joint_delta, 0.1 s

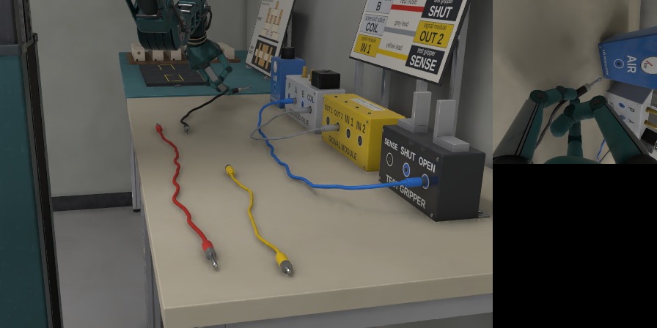R joints -67 39 66 4 -78 108, 374 508 870, 59 -4 -81, 52 -75 42, 11, tips 0 -6 147, -19 -11 99, -13 7 151. Torso joints 661. Base. Camera 65 -1067 1145, 21 93 -29, 98 -22 1

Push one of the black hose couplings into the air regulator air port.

R529530457535504489489t500510494i500500500m509496496 B500500500
